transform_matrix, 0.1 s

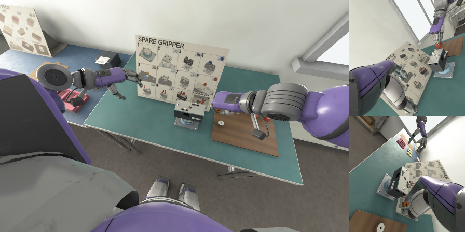R 373 -92 995, 31 -8 -95, 27 96 0, 5, tips 15 33 124, 16 61 125, 7 45 63, -11 43 56. L 355 274 1027, 26 -23 -94, -71 61 -35, 74, tips 15 -2 125, 21 -91 126, 4 -92 125, -13 -92 122. Base. Head 15 61. Camera 85 17 1403, 47 13 -87, 26 -97 0
right matrix: -0.912 0.270 0.308 0.373 0.257 0.963 -0.082 -0.092 -0.318 0.004 -0.948 0.995; gripper: 0.005; thumb: 0.015 0.033 0.124; index: 0.016 0.061 0.125; middle: 0.007 0.045 0.063; ring: -0.011 0.043 0.056
left matrix: -0.653 -0.711 0.261 0.355 -0.758 0.612 -0.226 0.274 0.001 -0.345 -0.939 1.027; gripper: 0.074; thumb: 0.015 -0.002 0.125; index: 0.021 -0.091 0.126; middle: 0.004 -0.092 0.125; ring: -0.013 -0.092 0.122
base: 0.000 0.000 0.000
head: 0.262 1.065

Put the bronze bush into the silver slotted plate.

right matrix: -0.927 0.211 0.310 0.375 0.204 0.977 -0.055 -0.036 -0.314 0.012 -0.949 1.009; gripper: 0.000; thumb: 0.016 0.044 0.121; index: 0.018 0.051 0.122
left matrix: -0.653 -0.711 0.261 0.355 -0.758 0.612 -0.227 0.274 0.002 -0.346 -0.938 1.027; index: 0.021 -0.092 0.126
